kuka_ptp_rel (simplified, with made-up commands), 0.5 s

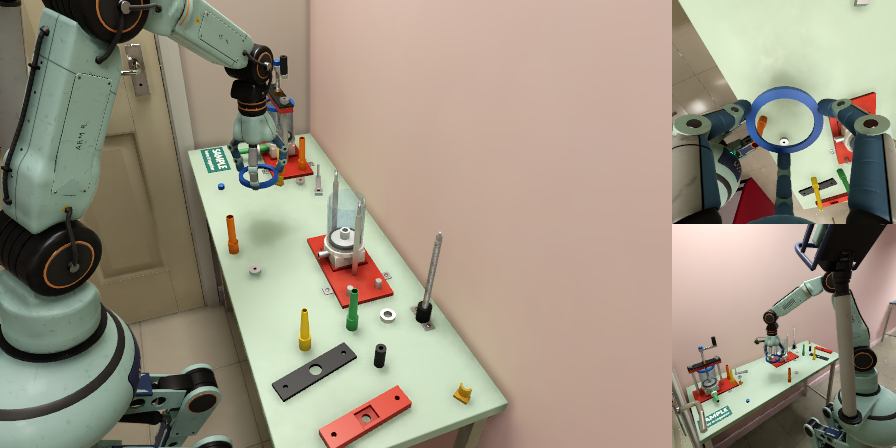R joints -36 9 107 -9 53 91, 357 249 163, 1 1 -100, 64 -77 0, 82, tips 0 -49 146, 44 25 147, -42 24 146. Torso joints 107. Base. Camera 158 -691 741, 31 73 -60, 93 -36 3

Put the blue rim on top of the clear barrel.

PTP_REL {A1 13.29, A2 -1.01, A3 -10.16, A4 3.92, A5 9.72, A6 -12.42}
GRIP(67.5)
